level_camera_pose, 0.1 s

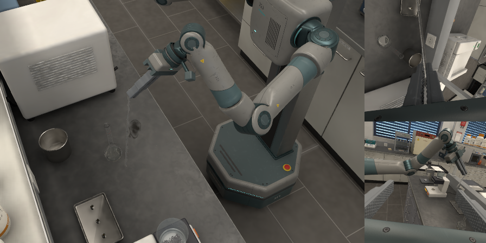R 41 800 1297, 16 15 -98, -98 -7 -17, 128. L -141 868 802, -69 71 -15, -48 -60 -64, 6. Camera 2195, 1 78 62, 100 -1 0
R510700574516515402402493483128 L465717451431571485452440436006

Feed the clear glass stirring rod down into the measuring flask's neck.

L459711453429569487464449422000
